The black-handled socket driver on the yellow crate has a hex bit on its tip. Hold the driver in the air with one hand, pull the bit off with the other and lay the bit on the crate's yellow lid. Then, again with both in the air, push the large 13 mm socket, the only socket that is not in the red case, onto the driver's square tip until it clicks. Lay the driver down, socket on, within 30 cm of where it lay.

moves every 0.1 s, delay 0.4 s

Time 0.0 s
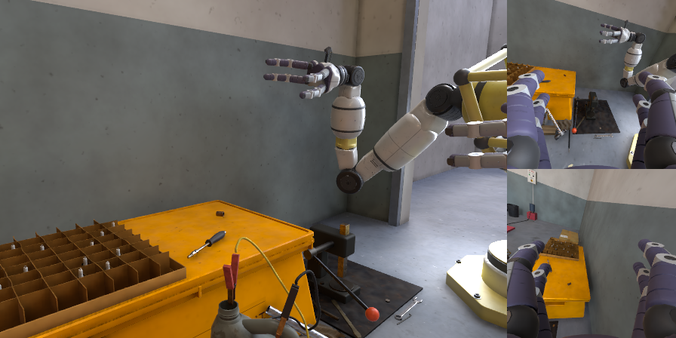C511 R532477592416507447448468579202t529383735i529616735m471616735r471384735e617587656 L623515433444507582581482556201t529617735i529383734m471383734r471617734e747599372

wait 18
R499501500t500501500i500499500m500499500r500501500 Lt500499500i500501500m500501500r500499500
R496506497503500500500t500512500i500488500m500488500r500512500 Lt500488500i500512500m500512500r500488500
R491514493507500500500 Lt500488500i500512500m500512500r500488500
R483526488513501499500t500510499i500489499m500489499r500510499 Lt500490500i500511500m500511500r500489500
R475537483520501498500t500506499i500490499m500490499r500510499 Lt500494500i500511500m500511500r500489500
R471542479525500498500t500505500i500489500m500489500r500511500 Lt500495500i500511500m500511500r500489500
R470544478528499497500t500506500i500488500m500488500r500512500 Lt500495500i500511500m500511500r500489500
R471542479528497496500t500508500i500488500m500488500r500512500 Lt500493500i500511500m500511500r500489500
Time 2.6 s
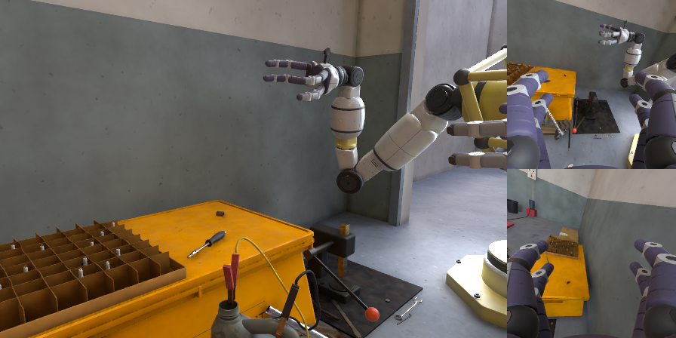C511 R531480591416509447448464577186t529394735i529606735m471606735r471394735e618587658 L623515433444507582580482557187t529606735i529394735m471394735r471606735e747599372

R471541479529495495500t500508500i500488500m500488500r500512500 Lt500492500i500511500m500511500r500489500
R472539480529494495500t500508500i500488500m500488500r500512500 Lt500492500i500511500m500511500r500489500
R474537481528493494500t500508500i500488500m500488500r500512500 Lt500491500i500511500m500511500r500489500
R479530486523493494500t500509500i500488500m500488500r500512500 Lt500491500i500511500m500511500r500489500
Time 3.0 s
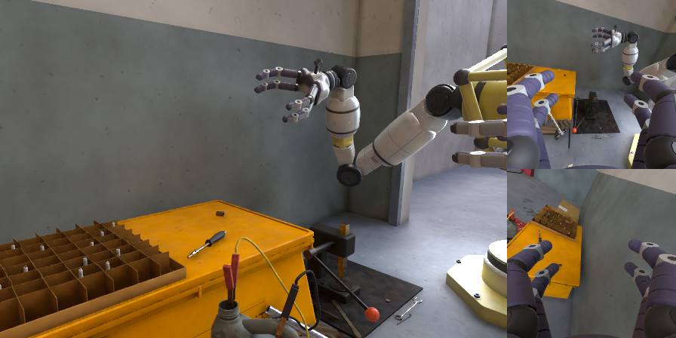C511 R519498583416529454447442561165t529402734i529592735m471592735r471407735e618578669 L623515433444507582580482557166t529599735i529407735m471407735r471593735e747599372

R485520490516494495500t500510500i500488500m500488500r500512500 Lt500491500i500512500m500512500r500488500
R489514492511494496500t500510500i500488500m500488500r500512500 Lt500491500i500512500m500512500r500488500
R490513492510495497500t500510500i500488500m500488500r500512500e490470504 Lt500490500i500512500m500512500r500488500
R490514492510495497500t500510500i500488500m500488500r500512500e490468503 Lt500490500i500512500m500512500r500488500
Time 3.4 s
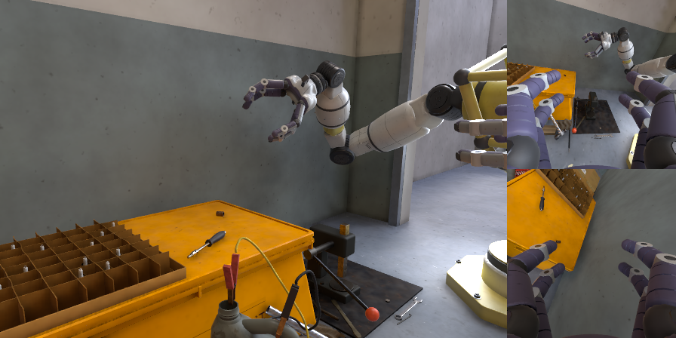C511 R506518573422554468438425524135t529414734i529575734m471575734r471425734e607545684 L623515433444507582581482556137t529586735i529423735m471423735r471577735e747599372

R489514493510495497500t500511500i500488500m500488500r500512500e488476497 Lt500491500i500512500m500512500r500488500
R488516492510494495500t500512500i500488495m500488495r500512496e483491486 Lt500489499i500512499m500512499r500488499
R487517491511493495500t500512500i500488488m500488488r500512489 Lt500489499i500512491m500512491r500488491
R487516490512493495500t500512500i500487478m500487478r500512480 Lt500488500i500512485m500512485r500488485
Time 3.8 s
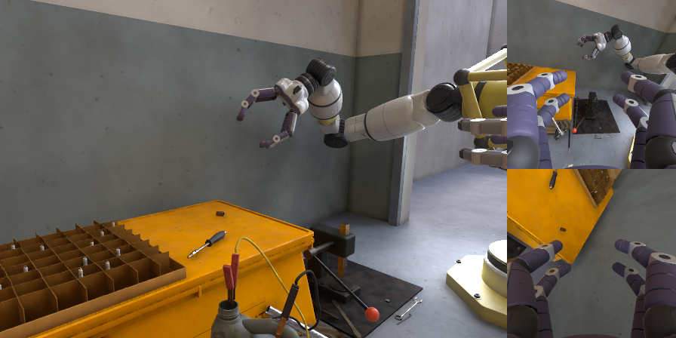C511 R501525570427563474433426506107t529428734i529560734m471560734r471439734e602531686 L623515433444507582581482556110t529573735i529438735m471438735r471562735e747598372

R487517491513494496500t500512497i500488482m500489482r500512481 Lt500488501i500513479m500513479r500487479
R484522488516492494500t500512489i500490489m500490489r500510488 Lt500488495i500511485m500511485r500489485
R480527485519489492500t500511484i500491497m500491497r500510496 Lt500488486i500510492m500510492r500490492
R476532482522487489500t500512481i500494500m500494500r500506499 Lt500489480i500509498m500509498r500491498
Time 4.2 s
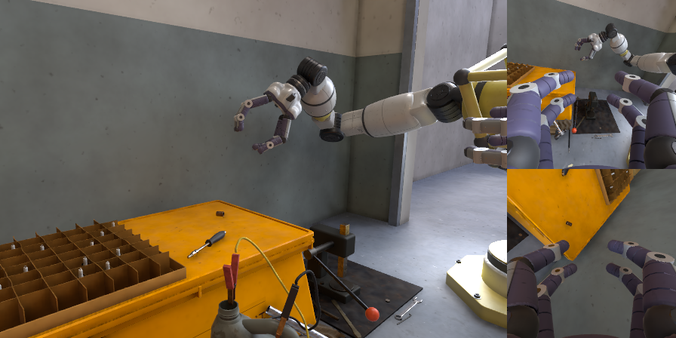C511 R497531568433571478430430490079t529441734i529545729m471545729r471454729e596530680 L623515433444507582581482556084t529561734i529452732m471452732r471548732e747598372

R473535481523485488500t500510487m500496500r500504500 Lt500489482i500506499m500506499r500494499
R471538479524482486500t500508494 Lt500490490i500504500m500504500r500496500
R471540479523481485500t500506498i500499500 Lt500492496
R472539479522481484500t500496502i500497499m500497499r500503499 Lt500493499
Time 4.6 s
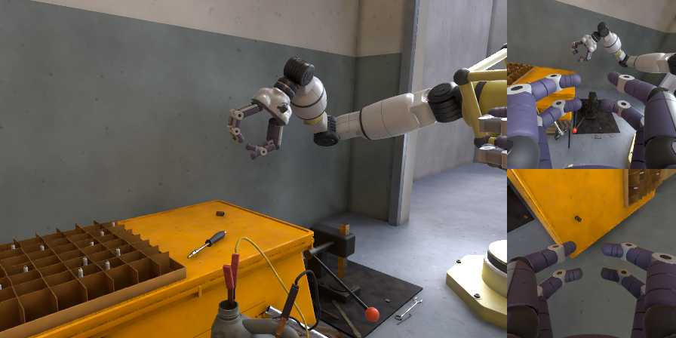C511 R490541563443581487427442465047t529458723i529531710m471531710r471469711e585533665 L623515433444507582581482556051t529544728i529467711m471467711r471533711e747598372

R473540479520480483500t500503500i500499500m500499500r500501500 Lt500498498i500507497m500507497r500493497
R475539481517481484500m500501500 Lt500501500i500501499m500501499r500499499
R477537484514482485500i500501500m500501500r500499500 Lt500498501i500499501m500499501r500501501
R480535486512484487500r500499500
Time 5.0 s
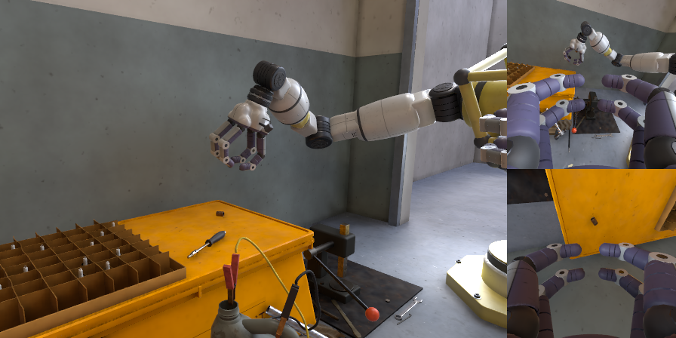C511 R480558556463593503431475432032t529470711i529528711m471528711r471472711e572532640 L623515433444507583581482556031t529531710i529474711m471474711r471526711e747598372

R485530489508489493500 Li500498501m500498501r500502501
R490524493
R495514498
hold
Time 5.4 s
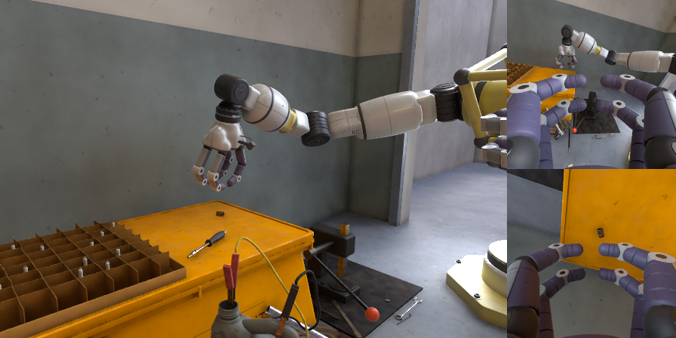C511 R470576549490597521456515411028t529473711i529527711m471527710r471473710e562524604 L623515433444507582581482556025t529527710i529476710m471476710r471524710e747598372

hold
R500501500
hold
hold
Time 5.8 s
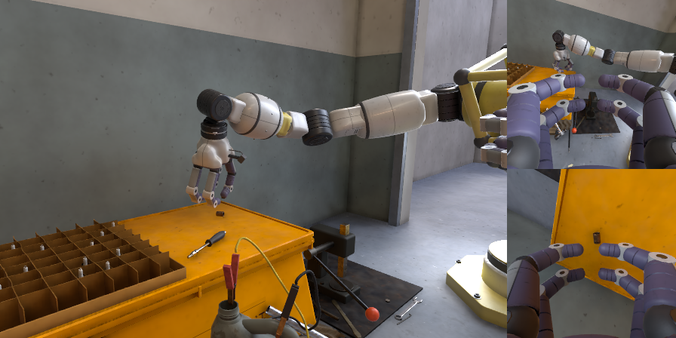C511 R466584547493596526463522410029t529473711i529527711m471527710r471473710e562525599 L623515433444507582581482556025t529525711i529474711m471474711r471526711e747598372

hold
hold
R500500500
hold
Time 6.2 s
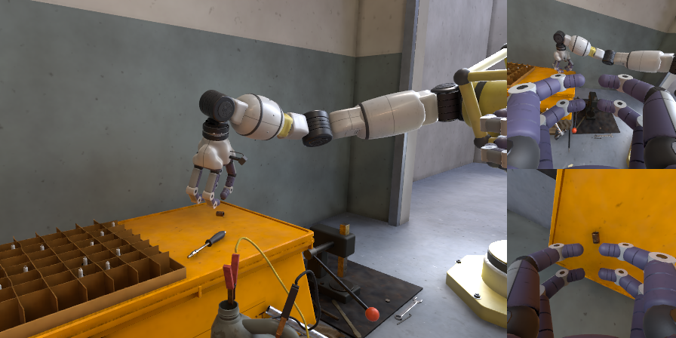C511 R466585547491596526463521410029t529473711i529527711m471527710r471473710e562526600 L623515433444507582580482557025t529525711i529474711m471474711r471526711e747599372

hold
R500500499497499500500
R500500499493498501500
R499501501487497503500
R499502502482495504500
R500505503478494505500e513519559
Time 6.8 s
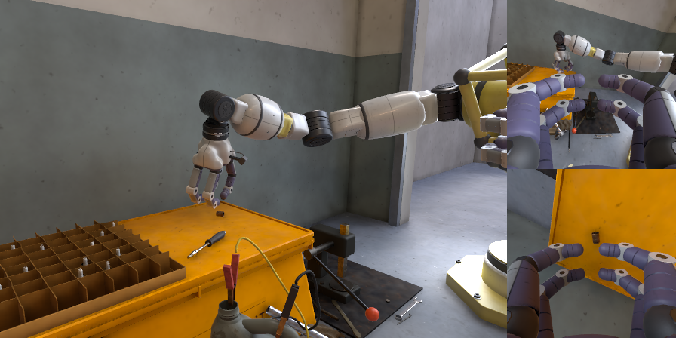C511 R466584546491596525463520409029t529473711i529527711m471527710r471473710e562526600 L623515433444507582581482556025t529525711i529474711m471474711r471526711e747599372

R500508502477494505500
R500517502482496504500
R500525501489497502500
R500524500
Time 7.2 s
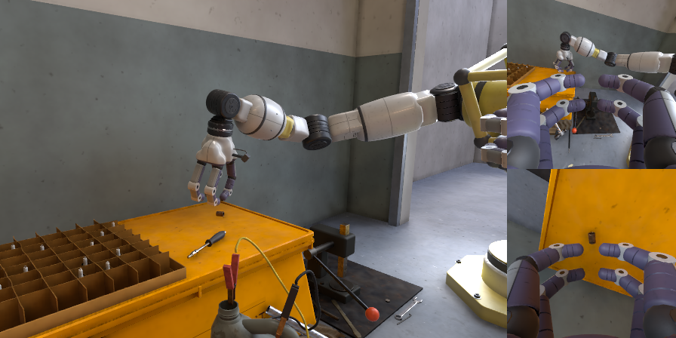C511 R466585545486599506467501405029t529473711i529527711m471527710r471473710e564530612 L623515433444507582580482557025t529525711i529474711m471474711r471526711e747599372

R500516501t500505500i500495500m500495500r500505500
R500507500499500500500
R500505500t500505500i500495500r500505500
R500504500t500503500i500495500m500495500r500505500
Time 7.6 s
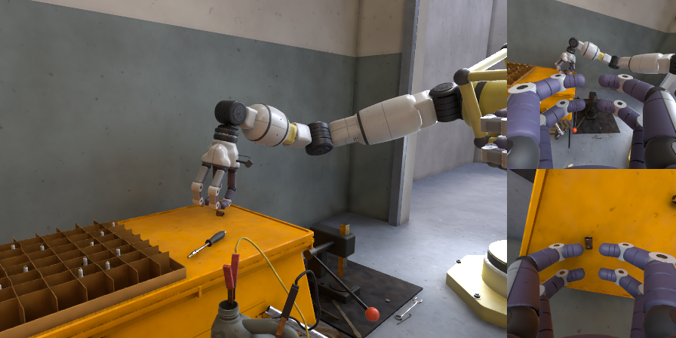C511 R466594545481597485473480406029t529473711i529527711m471527710r471473710e571540630 L623515433444507582580482557025t529525711i529474711m471474711r471526711e747599372

Rt500503500i500495500r500505500
R500501500t500503500i500495500m500495500r500505500
Rt500503500i500495500m500495500r500505500
Rt500498500i500500499m500495500r500505500
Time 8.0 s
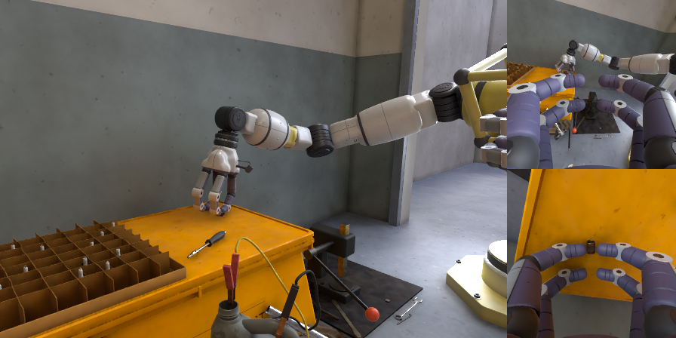C511 R466596545481597484473479406018t529479710i529522711m471522710r471478710e571540630 L623515433444507582581482556025t529525711i529474711m471474711r471526711e747598372

Ri500501499m500495500r500505500
Rm500495500r500505500
Rm500495500r500505500
Rt500503500i500497499m500498499r500502499
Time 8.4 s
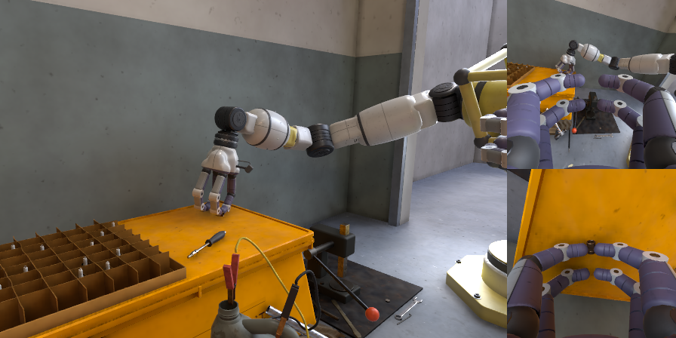C511 R466596545481597484473479406011t529481711i529518711m471515710r471485710e571541630 L623515433444507582581482557025t529525711i529474711m471474711r471526711e747599372

Rt500505499i500493498m500496497r500505497
R500500500i500494498
R500498500m500496498r500504498
R500497500
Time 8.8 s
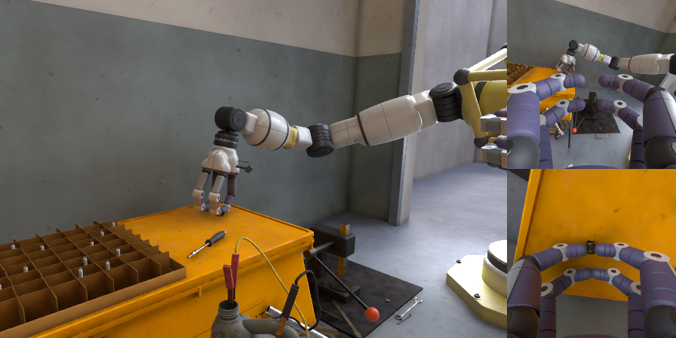C511 R466596545481597484473479406013t529480710i529518710m471512711r471489711e571541630 L623515433444507582581482556025t529525711i529474711m471474711r471526711e747599372

R500494500
R501491499500498500500t500504499i500494498m500495498r500505498
R508484495502488501500t500505498i500493497m500494497r500506497
R516480490505476502500i500492497m500493497r500507497
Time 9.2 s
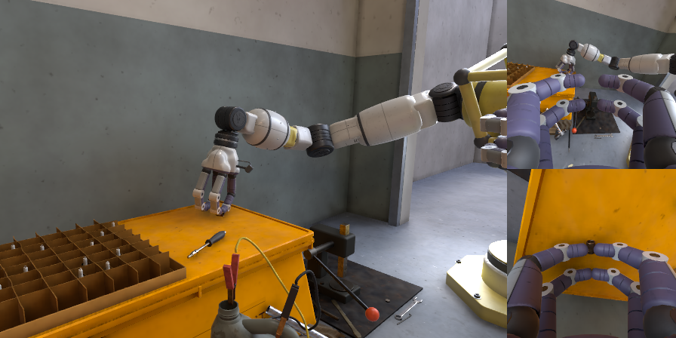C511 R466596545481597484473479406010t529482710i529517710m471511710r471490710e571541630 L623515433444507582581482556025t529525711i529474711m471474711r471526711e747599372

R523482484506465503500t500506497i500491496
R527487481507459503500m500492496r500508496
R531492480507457502500t500507496i500490494r500509495
R532493479506457502500i500489494m500491495
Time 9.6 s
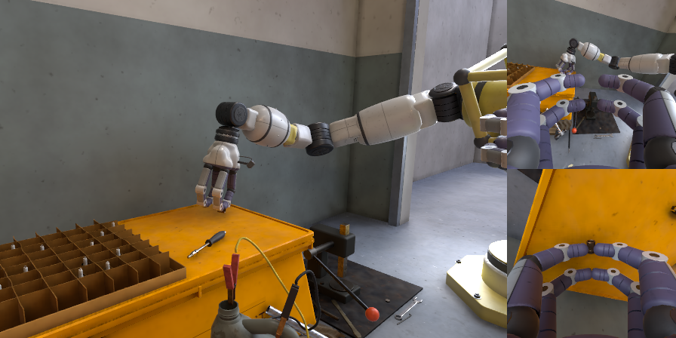C511 R468591543482597484485481403009t529482711i529517711m471511710r471490710e571539631 L623515433444507582581482556025t529525711i529474711m471474711r471526711e747599372

R533495478505457502500t500508496i500488494m500490495r500510495e497493499
R533497477505458502500t500508495i500488493m500489494r500511494
R534497476504457502500
R534498477503458502500t500509495i500486493m500488494r500512494
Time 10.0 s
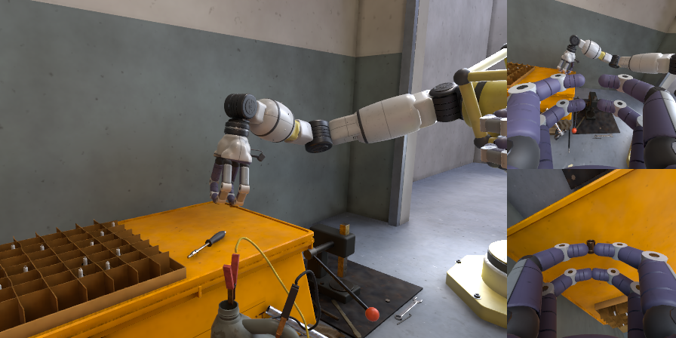C511 R480585536486598484543491410009t529482711i529517711m471511710r471490710e570536632 L623515433444507582581482556025t529525711i529474711m471474711r471526711e747599372

R535499478503458502500
R535500477503458502500i500485492m500487493r500513493
R535501476502459501500t500510494i500484491m500486492r500514492
R536502475501458501500
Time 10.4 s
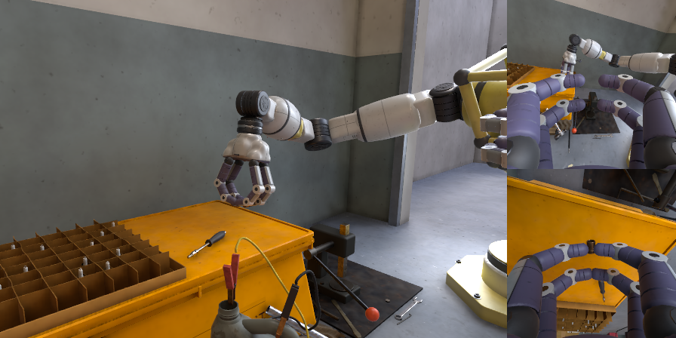C511 R496584525491598484591502459009t529482711i529517711m471510710r471490710e569534631 L623515433444507582581482556025t529525711i529474711m471474711r471526711e747599372

R536503476501458502500t500511493i500483490m500485491r500515491e498499492
R537504476500459502500e498499492
R538505475499459502500
R538509475499460502500
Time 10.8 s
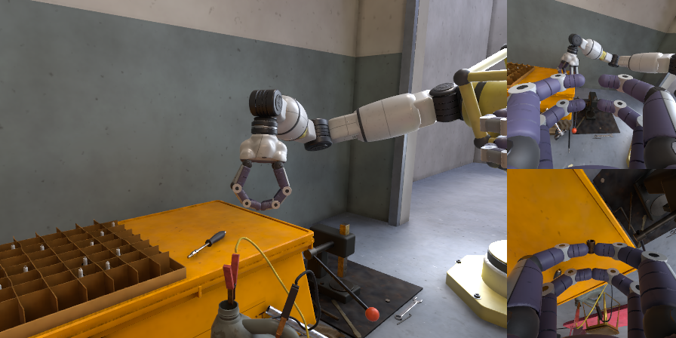C511 R509584516496599484599506512009t529482711i529517711m471510710r471491710e569534629 L623515433444507582581482556025t529525711i529474711m471474711r471526711e747599372

R540514474499465502500
R538518475499474501500
R525520483499486500500
R511518492t500509495i500487493m500489494r500511494
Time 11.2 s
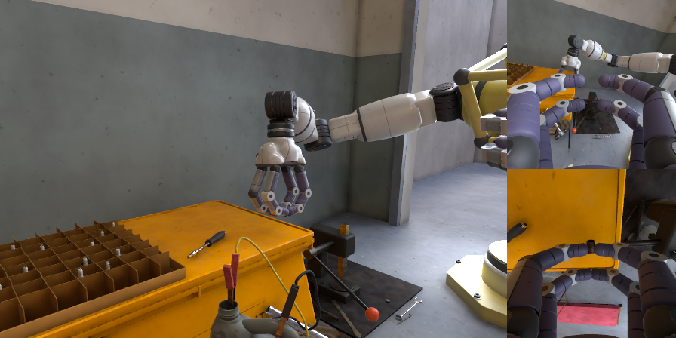C511 R527587505502599484568511572009t529482711i529517711m471510710r471491710e568535624 L623515433444507582581482556025t529525711i529474711m471474711r471526711e747599372

R502511499t500503498i500495498m500496498r500504498
R500506501t500499500i500501500m500501500r500499500
Rt500497500i500503500m500503500r500497500
Rt500494500i500506500m500504500r500496500
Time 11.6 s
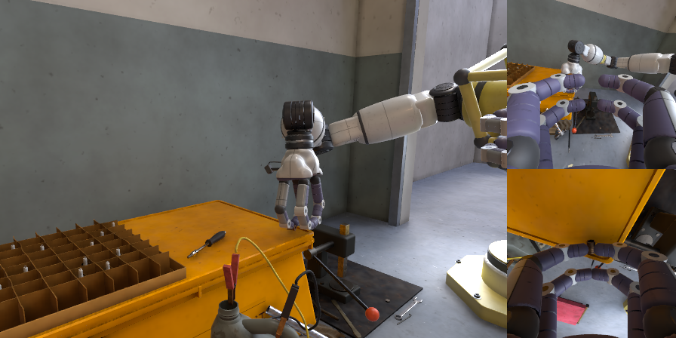C511 R538594498504599484548512587009t529482711i529517711m471510710r471491710e568539621 L623515433444507582581482556025t529525711i529474711m471474711r471526711e747599372

Rt500486500i500514500m500515500r500483500
Rt500492499i500509499m500515500
R500500500
Rt500502500
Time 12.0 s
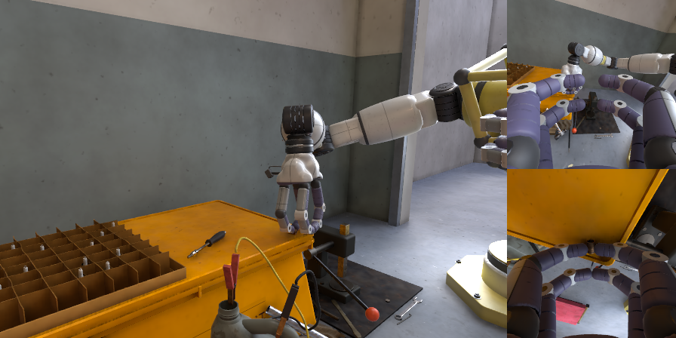C511 R538596498505599484549512587015t529479711i529520711m471513710r471487710e569540621 L623515433444507582581482557025t529525711i529474711m471474711r471526711e747598372

hold
hold
R500497500
R500493500500501500500t500498500i500501500m500502500r500499500
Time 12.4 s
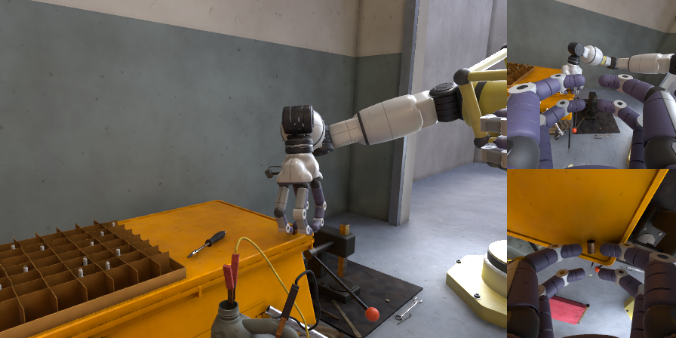C511 R538596498505599483549512586032t529471710i529529710m471528710r471472711e569540621 L623515433444507582581482556025t529525711i529474711m471474711r471526711e747599372

R499487499501507499500
R498484499501515497500t500499500m500501500r500499500
R494484499502528495500
R490486498503540493500
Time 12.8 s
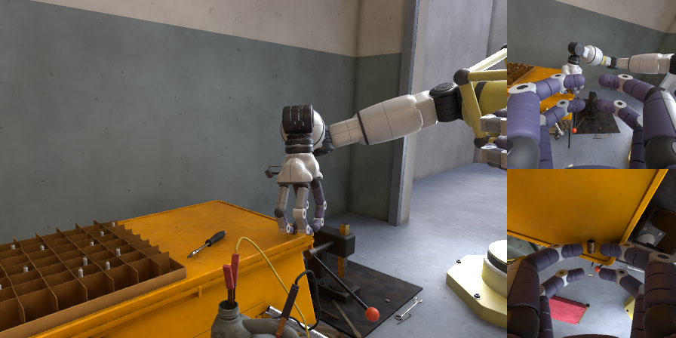C511 R538595498505598483549512586031t529472711i529529710m471528710r471472711e569540621 L623515433444507582581482556025t529525711i529474711m471474711r471526711e747599372

R486489497504545493500e496496485
R484491496504546493500e495496484
R482492496504545494500e496497483
R481494496504545494500e497499483
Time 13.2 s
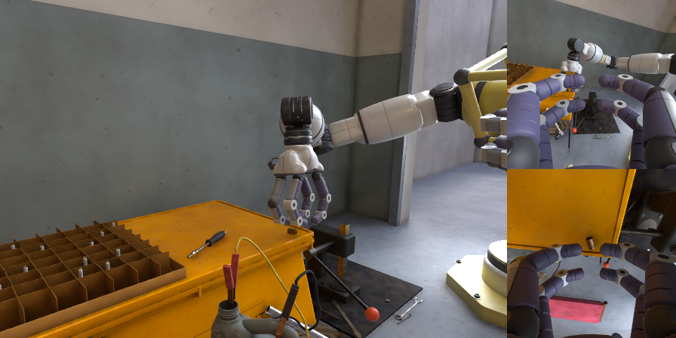C511 R537589498505599484573508568033t529470711i529529710m471530710r471471711e568538620 L623515433444507582581482556025t529525711i529474711m471474711r471526711e747599372

R480494495504545494500e496493485
R479495496504546495500e494484488
R479496495504546495500e495486488
R478495495504546496500
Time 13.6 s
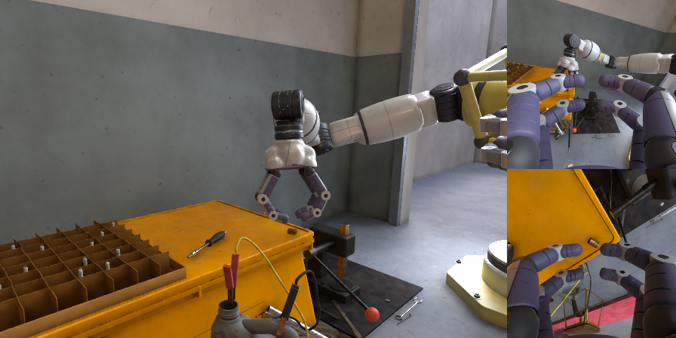C511 R529585496505599487600494498033t529470711i529529710m471530710r471471711e566537611 L623515433444507582581482556025t529525711i529474711m471474711r471526711e747599372

R477497496504546496500
R477497496504546497500
R477496496504545497500
R477498495504546497500
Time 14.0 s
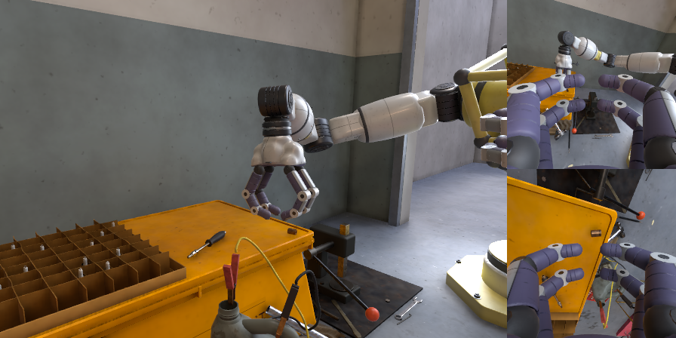C511 R520583494506599489575488435033t529470711i529529710m471530710r471471711e564533605 L623515433444507582581482556025t529525711i529474711m471474711r471526711e747598372

R476500495504546498500
R476499495504546498500e499495482
R476499495504545498500e499493482
R475499495504546499500
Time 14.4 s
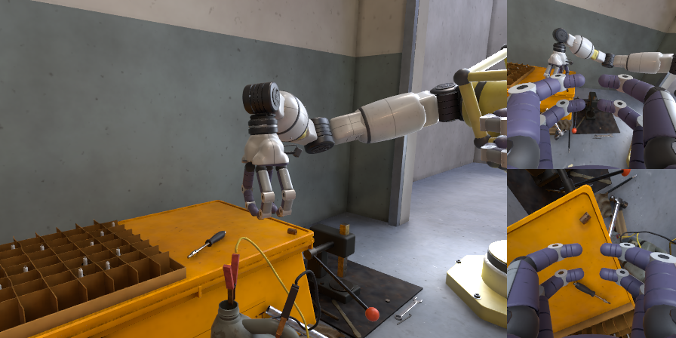C511 R510581492507599491515490402033t529470711i529529710m471530710r471471711e564532596 L623515433444507582581482556025t529525711i529474711m471474711r471526711e747599372

R476500495504546499500
R476500495504546500500
R475500495504546500500
R475501495504546500500
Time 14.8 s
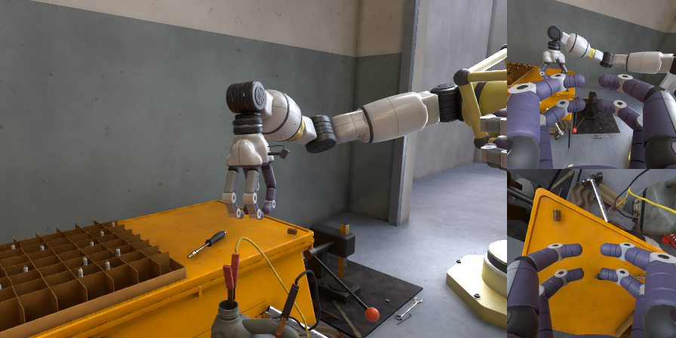C511 R501581491507600493457497410033t529470711i529529710m471530710r471471711e563530589 L623515433444507582581482556025t529525711i529474711m471474711r471526711e747599372

R475502495504546500500e502488476
R476502495504545501500e502486476
R476501495505544502500e504485475
R478503495504541502500
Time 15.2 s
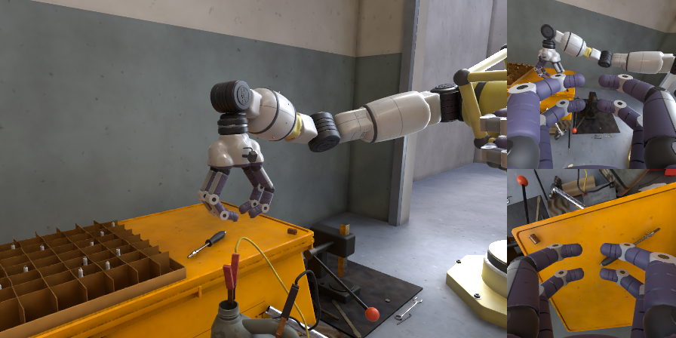C511 R489581489507600495406505466033t529470711i529529710m471530710r471471711e564526574 L623515433444507582581482556025t529525711i529474711m471474711r471526711e747599372

R482506496503528502500
R485506497502514503500
R491503498501504503500
hold
